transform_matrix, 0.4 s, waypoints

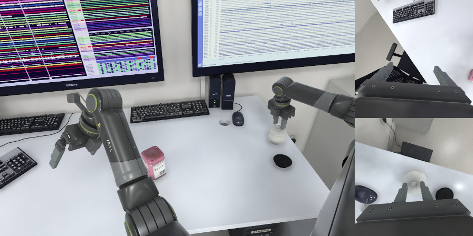R 385 -666 854, -7 -15 -99, -91 42 0, 34. L 716 110 1086, 45 38 -81, 8 -92 -39, 110. Camera 181 278 1546, 53 -61 -59, -78 -63 -5
right matrix: -0.409 -0.910 -0.073 0.385 -0.897 0.415 -0.154 -0.666 0.170 0.003 -0.985 0.854; gripper: 0.034
left matrix: 0.890 0.082 0.448 0.716 -0.108 -0.917 0.383 0.110 0.443 -0.390 -0.808 1.086; gripper: 0.110

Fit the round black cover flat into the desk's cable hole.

right matrix: -0.448 -0.894 0.009 0.366 -0.894 0.448 -0.002 -0.636 -0.003 -0.008 -1.000 0.879; gripper: 0.056
left matrix: 0.890 0.083 0.448 0.716 -0.107 -0.918 0.383 0.111 0.443 -0.389 -0.808 1.086
